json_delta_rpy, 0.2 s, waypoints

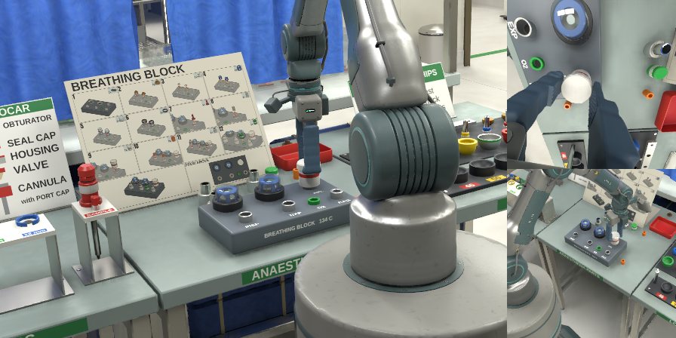R 559 -82 96, 0 1 -100, 97 -24 0, 46. Base. Camera -941 559 673, 89 -31 -34, -35 -93 -6

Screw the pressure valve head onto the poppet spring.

{"arm": {"position": {"x": -5.9, "y": -9.7, "z": -1.2}, "rotation": {"roll": -0.7, "pitch": 0.2, "yaw": -29.0}, "grip": 0.47}}
